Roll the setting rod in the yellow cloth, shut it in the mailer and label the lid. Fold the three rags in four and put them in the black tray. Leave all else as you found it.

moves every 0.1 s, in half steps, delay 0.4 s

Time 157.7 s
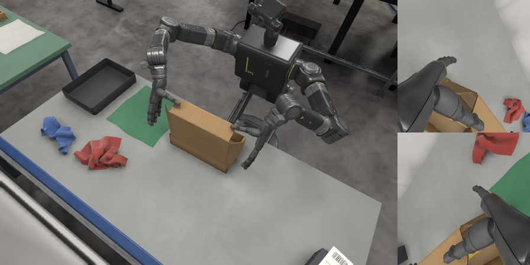C553 R476701423563538433435573479096t520487623i526644597m504654602r483645597l462624585e469683538 L540702388409538515480427566096t520513623i523365606m504346601r483355597l462377585e642710412

Li499505504
Ri499495506 Li499505504
Ri498496505 Li500508505
Ri497496505 Li500509505
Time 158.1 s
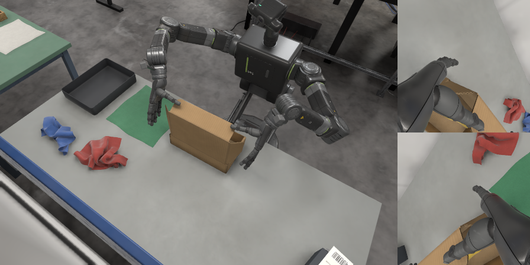C553 R476701423563538433435573479096t520487623i526644597m504654602r483645597l462624585e469683538 L540702388409538515480427566096t520513623i523371611m504346601r483355597l462377585e642710412

Ri498496504 Li500508504
Ri499495505 Li500506503
Ri499494506 Li499505503
Li499505503
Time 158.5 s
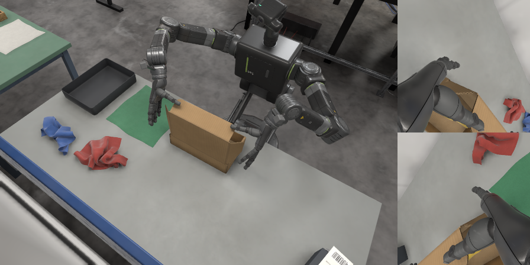C553 R476701423563538433435573479096t520487623i526640601m504654602r483645597l462624585e469683538 L540702388409538515480427566096t520513623i522377616m504346601r483355597l462377585e642710412

Ri499494505 Li500505502
Ri499492506 Li500502501
Ri500492506
hold
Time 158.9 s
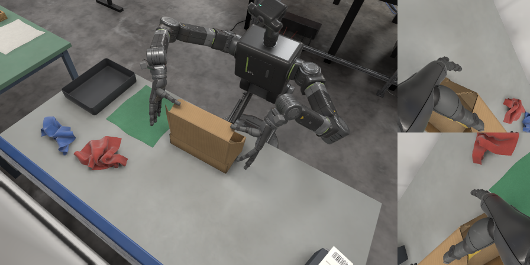C553 R476701423563538433435573479096t520487623i523635606m504654602r483645597l462624585e469683538 L540702388409538515480427566096t520513623i522386620m504346601r483355597l462377585e642710412

Ri500495504
Ri499494504
Ri499493504
Ri499490505
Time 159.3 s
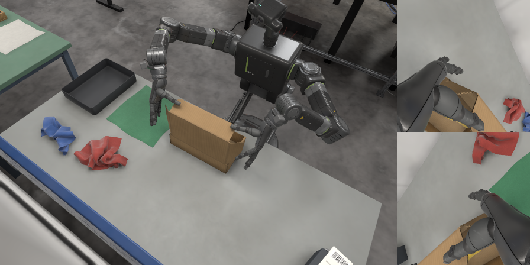C553 R476701423563538433435573479096t520487623i522627613m504654602r483645597l462624585e469683538 L540702388409538515480427566096t520513623i521391623m504346601r483355597l462377585e642710412

Ri500491504
R503496503i500494503
Ri500495502
hold
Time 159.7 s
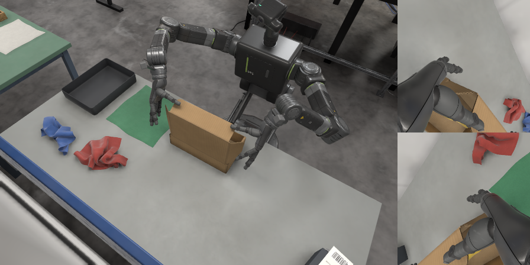C553 R476701423563538433435573479096t520487623i522620618m504654602r483645597l462624585e469683538 L540702388409538515480427566096t520513623i522390622m504346601r483355597l462377585e642710412

Ri500499501
Ri500499501
R501494502502500499500 L497494500502502499500
R503490500502502499500i500501500 L492490499
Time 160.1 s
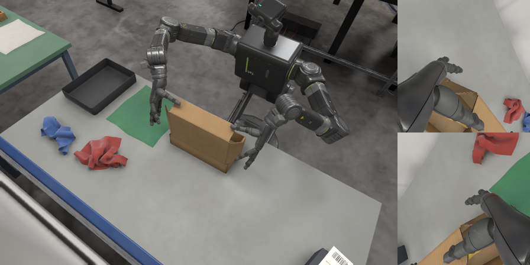C553 R476701423563538433435573479096t520487623i522611622m504654602r483645597l462624585e469683538 L540702388409538515480427566096t520513623i522390622m504346601r483355597l462377585e642710412

R506486500503504497500 L485486497504504499500
R507486502504506499500 L479486497504504499500
R508486501506506498500 L476486499506506498500
R511488501505506496500 L475488505505506496500
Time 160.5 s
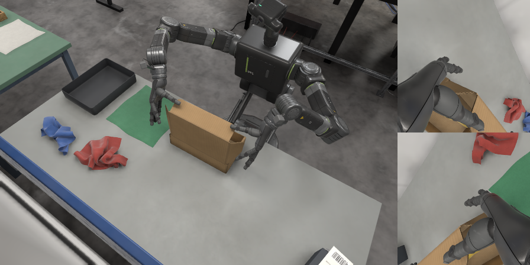C553 R476701423564538433435573480096t520487623i522608623m504654602r483645597l462624585e469683538 L540701388409539516480427565096t520513623i522390622m504346601r483355597l462377585e642709412

R514492498503504497500 L479490510503504497500
R517494496 L480494514502502499500
R523496494 L483498517
R526496491500502500500e504500489 L481498518
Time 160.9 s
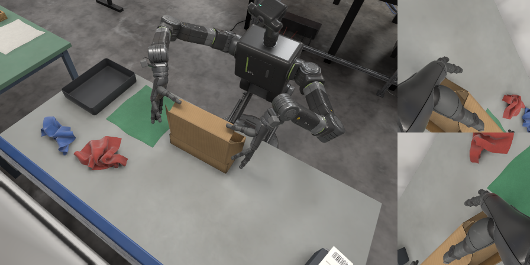C553 R477699423561539432435575485096t520487623i522609623m504654602r483645597l462624585e470681537 L535699387410539521482425563096t520513623i522390622m504346601r483355597l462377585e636707412

R529496491e503504487 L483498520498500501500
R529496491498502501500e504498486 L481496521497500503500
R529498494l499500499 L482498523497498503500
R529498497496502501500l498501498 L485498523
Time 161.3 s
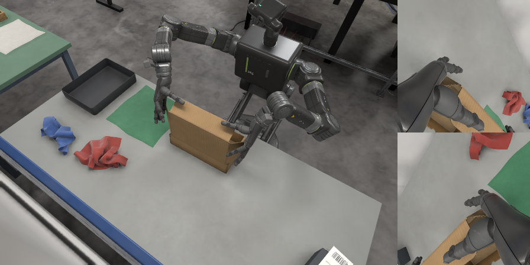C553 R481698421561540431436576487096t520487623i522609623m504654602r483645597l462624585e471679535 L531698390411540522482424563096t520513623i522390622m504346601r483355597l462377585e631706412

R528498500494504502500 L489498525497496503500l500500499
R529498504493504504500l499500500 L492498528494496505500
R529498510493504504500i500502499l501498503 L496500529494496505500e507502499
R527500514493504504500l503496505 L503500529494496505500i500501500l501501502
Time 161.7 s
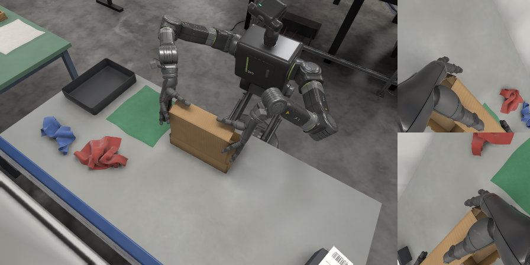C553 R486698419560539430435575487096t520487623i522609623m504654602r483645597l462624584e472678534 L527698394410539521482425564096t520513623i522390622m504346601r483355597l462377585e629705412

R524500519493502504500i499504498l505495507 L508498528494498508500i500502501l501503504
R522500520491500502500i499506497l506494507 L510500528495500507500l501503504
R522500523491500502500l505494507 L515502527495500507500i500502501
R522502523493500501500i499505497l503494506 L514502530495500507500i499502501r499500501l501503504
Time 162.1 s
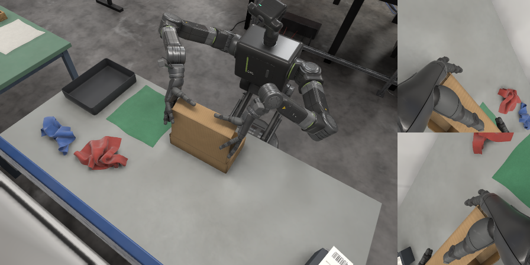C553 R491698420556538426433573486096t520487623i522610623m504654602r483645597l460625582e472677536 L525698399409538517482427566096t520513623i522389622m504346601r483355597l461375582e629706412

R522502523491500502500l501495505 L513502528495500507500r498501501
R519504523491500502500i500502499l499497503 L512504527495500507500i499500500r498502502
R518506521491500502500r499500501l497499500 L512506527492500506500i499499499r498501501l501503504
R518506521491500502500i501502499r499499501l495502498 L512506527494500508500i499498499r499502501l501503504
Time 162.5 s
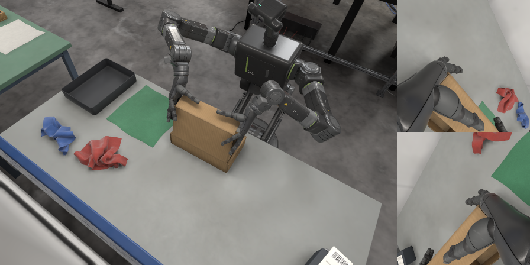C553 R494699425555535424431570483096t520487623i521613621m504654602r483645597l464622586e471677541 L528699404408535514484430569096t520513623i522391623m504346601r483355597l461376583e632707412

R518508521491500502500i502500500r498498502l494503496 L513508525494500508500i499497498r499502502l501503504
R516510523491500502500i502498501r498498501 L512510524495500507500i500494497r500501501l501503504
R515510518493500501500i500497501r498497503l498501499 L510510521497500505500i501494497r501501501
R513508515494500500500r498495505l499503496 L509506516497502505500i502494497r502501501l499503503
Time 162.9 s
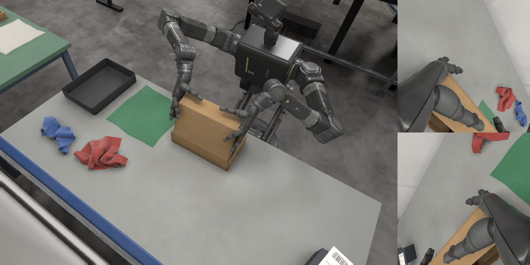C553 R497700429554533422429567479096t520487623i521614621m504654602r482646596l463622586e470677547 L531700409406533512486433573096t520513623i521391623m504346601r481355597l462376584e636709412

R509504508i499500500r499495506l501503496 L505504512i503494497l497499498
Ri499503499r499494507l503503495 Li501497499l495498497
Ri500504498r498495506l504503496 Li500499500r500502503l495498496
Ri500502499r497495506l504503496 Li499501500r499504505l495499496
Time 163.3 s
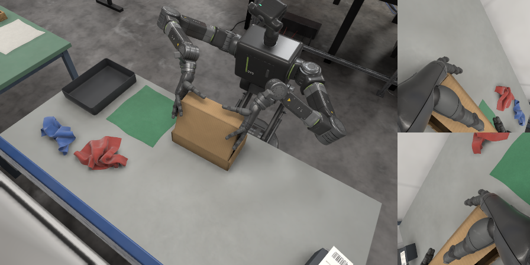C553 R499702433553530420427564476096t520487623i522609623m504654602r482646596l459625583e469678551 L533702412405530511488436576096t520513623i521390623m504346601r482355597l463377586e640712412

Rr496495506l501502496 Lr497504505l497498496
Ri500503499r495494506l498500500 Lr495504505l499497496
Ri500506497r494496504l494498503 Li500501501r494504505l502497495
Rr493501498l492497504 Li500502501r494505505l504497495
